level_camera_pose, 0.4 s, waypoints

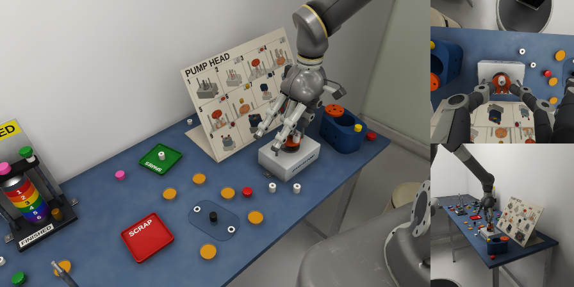R 189 548 656, -3 100 -3, -78 -4 -63, 27, tips 0 -26 176, 30 124 158, 0 24 178, -30 125 157. Base. Camera 703, -5 68 74, 100 7 0
R547637414497600497422496437027t500500500i500500500m500500500r500500500 B500500500

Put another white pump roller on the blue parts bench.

R547646414498600498422497438017t500506500i500501500m500495500r500499501
